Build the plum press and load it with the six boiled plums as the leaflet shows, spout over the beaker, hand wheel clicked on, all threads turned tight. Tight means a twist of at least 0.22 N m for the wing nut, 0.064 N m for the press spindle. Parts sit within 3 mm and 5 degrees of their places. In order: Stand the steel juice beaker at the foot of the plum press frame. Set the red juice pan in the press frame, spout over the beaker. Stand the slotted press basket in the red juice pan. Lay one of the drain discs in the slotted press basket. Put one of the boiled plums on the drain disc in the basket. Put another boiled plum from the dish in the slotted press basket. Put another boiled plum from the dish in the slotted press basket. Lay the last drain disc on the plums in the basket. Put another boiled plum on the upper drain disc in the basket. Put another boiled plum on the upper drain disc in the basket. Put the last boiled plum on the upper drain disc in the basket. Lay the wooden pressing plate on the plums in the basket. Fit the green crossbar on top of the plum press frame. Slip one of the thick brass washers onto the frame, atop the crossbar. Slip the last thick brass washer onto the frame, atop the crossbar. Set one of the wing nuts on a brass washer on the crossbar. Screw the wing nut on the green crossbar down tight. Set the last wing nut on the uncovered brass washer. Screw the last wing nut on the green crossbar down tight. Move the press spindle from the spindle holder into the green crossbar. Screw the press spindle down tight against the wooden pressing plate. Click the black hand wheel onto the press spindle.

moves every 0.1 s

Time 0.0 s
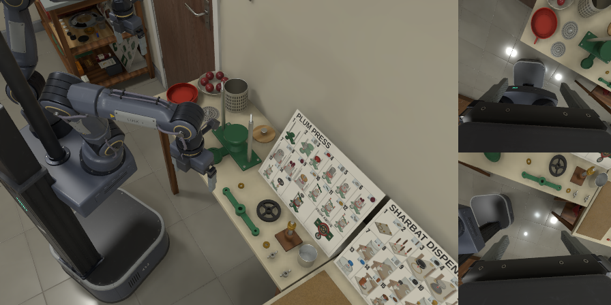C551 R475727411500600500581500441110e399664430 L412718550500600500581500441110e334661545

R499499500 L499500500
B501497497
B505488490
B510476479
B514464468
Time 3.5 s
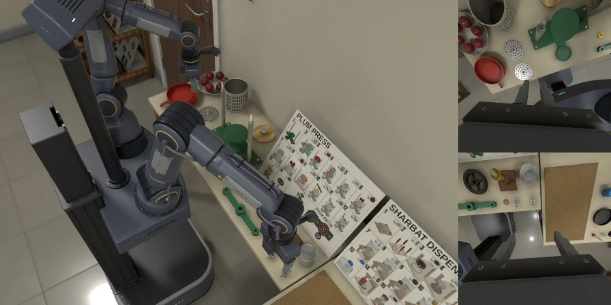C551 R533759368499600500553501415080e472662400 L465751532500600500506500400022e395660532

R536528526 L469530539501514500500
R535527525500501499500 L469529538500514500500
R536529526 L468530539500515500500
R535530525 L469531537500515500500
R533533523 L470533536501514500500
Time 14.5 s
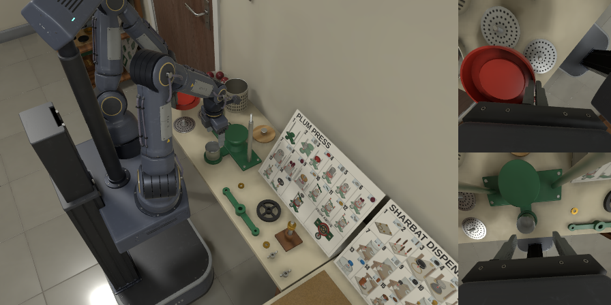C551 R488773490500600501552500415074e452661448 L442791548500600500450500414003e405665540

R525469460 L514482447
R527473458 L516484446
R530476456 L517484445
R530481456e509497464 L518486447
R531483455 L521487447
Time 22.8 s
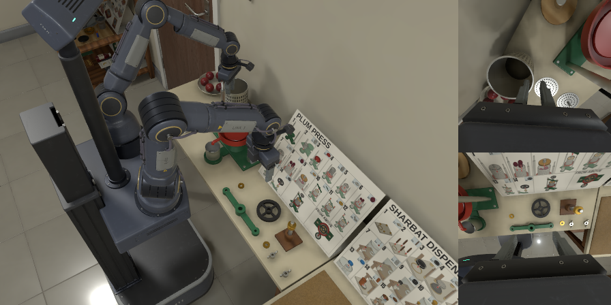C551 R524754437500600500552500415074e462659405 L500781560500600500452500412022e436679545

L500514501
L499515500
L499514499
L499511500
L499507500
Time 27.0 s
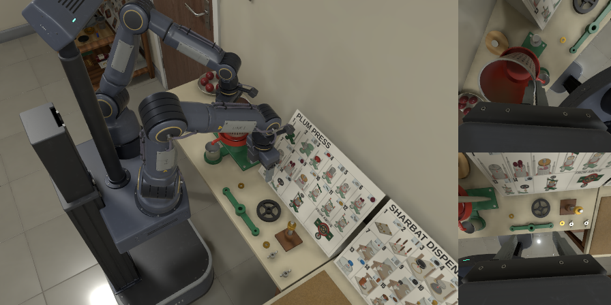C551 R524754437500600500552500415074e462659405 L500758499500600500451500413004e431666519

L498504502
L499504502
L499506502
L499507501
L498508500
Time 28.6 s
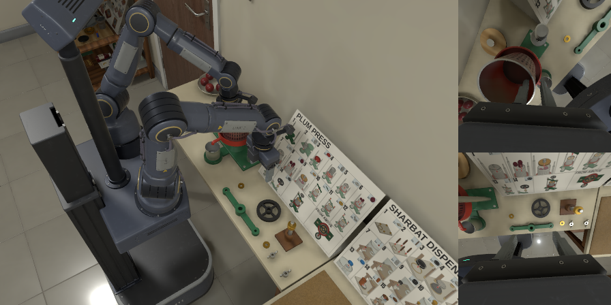C551 R524754437500600500552500415074e462659405 L500767500500600500451500413024e435668519

hold
hold
L498493501
L498483501
L494476503499499500500
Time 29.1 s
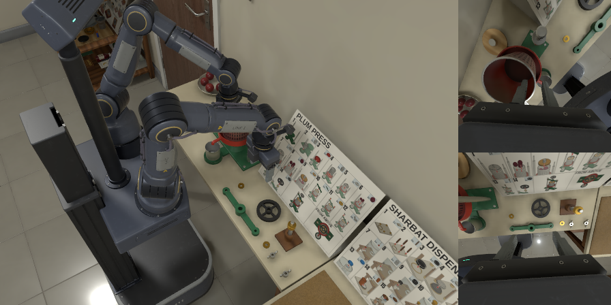C551 R524754437500600500552500415074e462659405 L499763500500600500451500413030e433667519

L488474508500498500500
L478479517500496500500
L467486525500496500500
L460495533500495500500
L459503537500495500500
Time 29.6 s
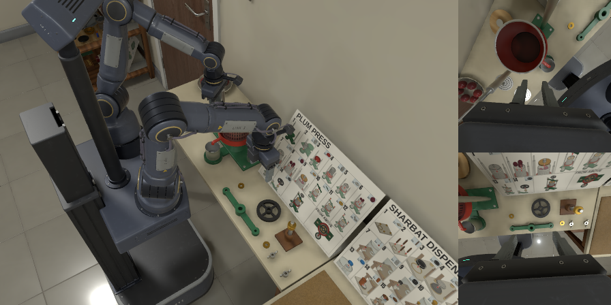C551 R524754437500600500552500415074e462659405 L485756512500600500458500409030e418662525

L464512540500495500500
L470520542500496500500
L479525543500496501500
L487529545500495501500
L495532545500495500500
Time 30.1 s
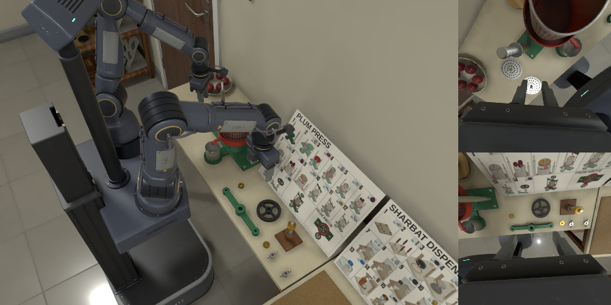C551 R524754437500600500552500415074e462659405 L474768534500600499465499406030e410662532

L500533545501495500500
L503534544501495500500
L504537540500495500500
L503540534500495499500
L503541525501496499500
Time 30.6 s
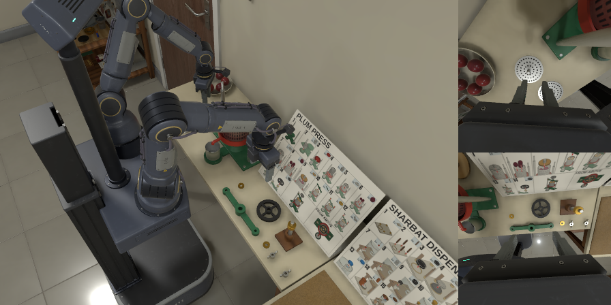C551 R524754437500600500552500415074e462659405 L476788554500600499474499404030e423670541

L502535515501497499500
L500526507
L499515503
L499508500
L500504500
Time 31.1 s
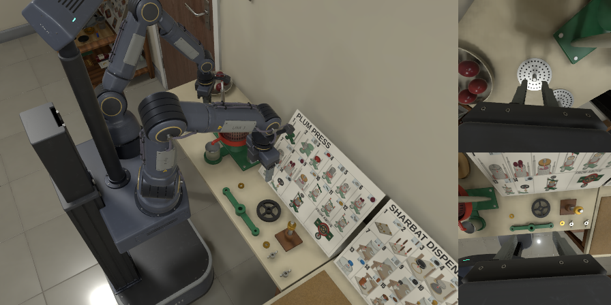C551 R524754437500600500552500415074e462659405 L476798557500600500475500403030e431676545

hold
hold
hold
L499505499
L499511499
L499515500
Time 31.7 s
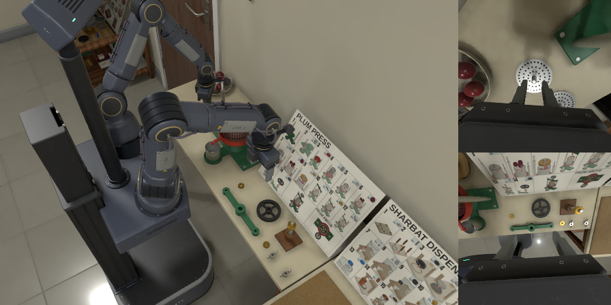C551 R524754437500600500552500415074e462659405 L476801557500600500475500403030e433677546

L499514500
L499511500
L499507500
hold
hold
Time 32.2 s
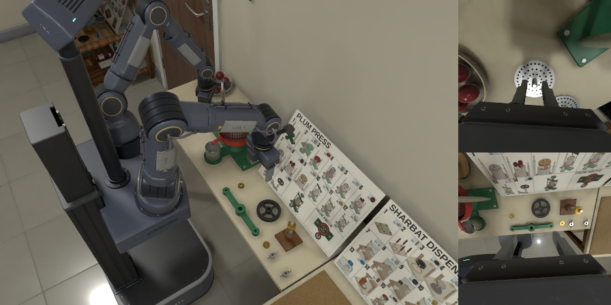C551 R524754437500600500552500415074e462659405 L476806558500600500475500403030e436680547

hold
L500499499500500500470
hold
hold
hold
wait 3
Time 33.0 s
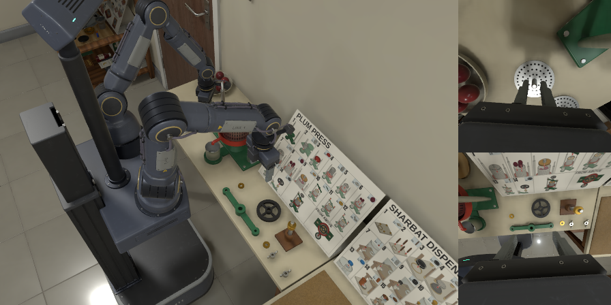C551 R524754437500600500552500415074e462659405 L476806557500600500475500403017e436680547

hold
hold
hold
L499494500500499500500
L498485499500498500500
L497473495500496500500e487483488
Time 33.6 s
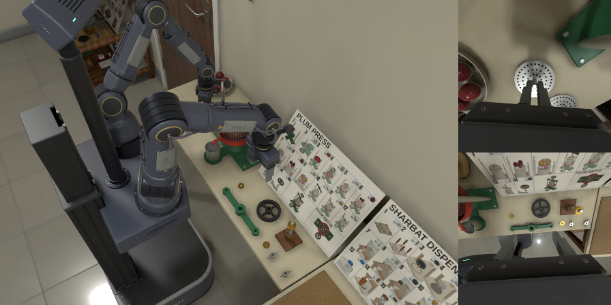C551 R524754437500600500552500415074e462659405 L476803557500600500477500403011e434679546

L495462487500492500500e480477481
L494456479500489500500
L491456473500488500500
L490457470500488500500
L490458468500488501500
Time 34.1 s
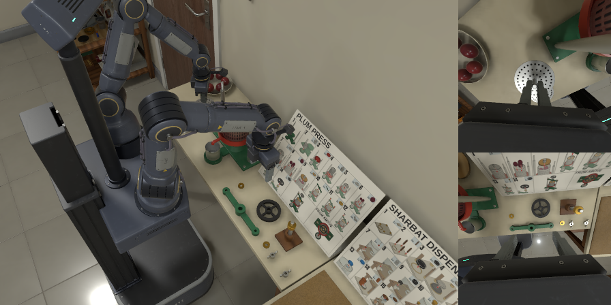C551 R524754437500600500552500415074e462659405 L473783547501600500494501400011e421666535

L491458466499487501500
L493461466499487500500
L497461464500487500500
L501462463500488500500
L508463462499488500500
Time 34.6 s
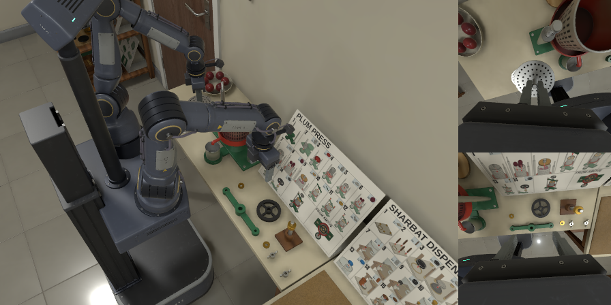C551 R524754437500600500552500415074e462659405 L471762529500600501517501402011e405660527

L516467463499488500500
L525472466500488501500
L534478470500488500500
L541484478500488500500
L547491487499487500500
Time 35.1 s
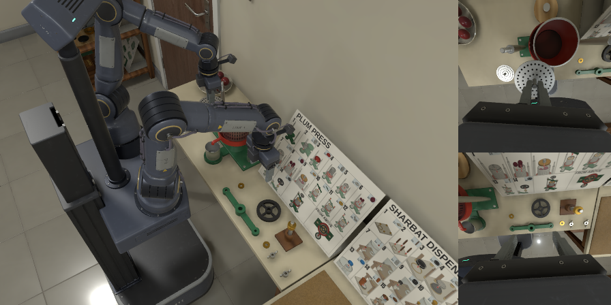C551 R524754437500600500552500415074e462659405 L485749513500600500538501408011e413660520

L548497493499488499500
L543503497500490499500
L532506499500494499500
L519508500
L509507501
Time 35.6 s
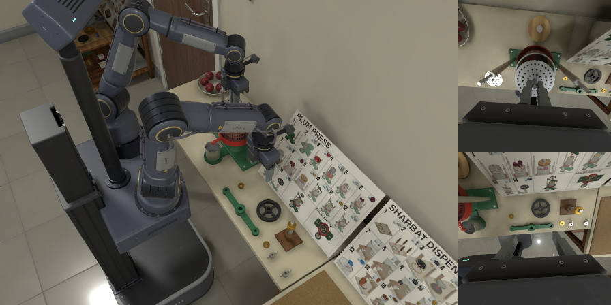C551 R524754437500600500552500415074e462659405 L505750511500600500552500414011e431665515

L503505501
L500502500
L499501500
hold
hold
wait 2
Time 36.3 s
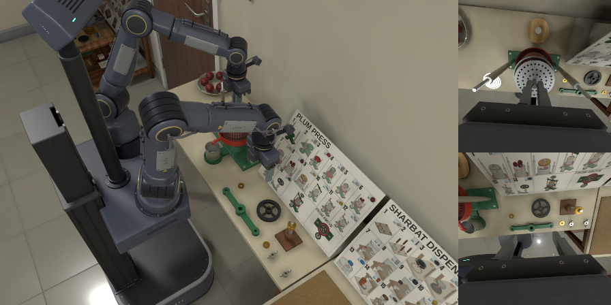C551 R524754437500600500552500415074e462659405 L506752511500600500551500414011e432666515

L499502501
L499504501
L499507501
L499509500
L498513500
